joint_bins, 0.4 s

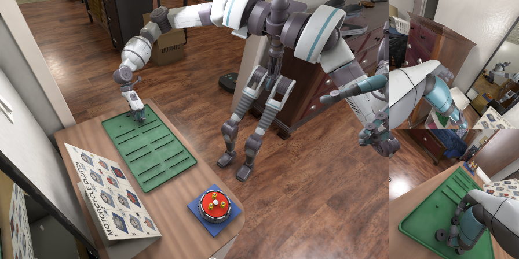R joints 62 72 -58 93 112 -49 -83, 633 -437 5, 17 -1 -99, 20 98 2, 17, tips 24 32 133, 26 84 135, 9 54 93. L joints 47 56 24 138 52 -91 94, 598 407 557, 67 -50 -54, -64 -76 -9, 119, tips 21 13 152, 30 -130 154, 6 -130 154. Torso joints 449. Base. Camera 1135 363 899, -54 -41 -73, -64 76 5

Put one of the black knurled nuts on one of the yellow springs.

128 128 128 128 128 128 128 22 128 132 128 128 124 128 128 128 128 128 128 128 128 128 128 128 255 128 128 128 128 128 128 128 128 128 128 128 128 128
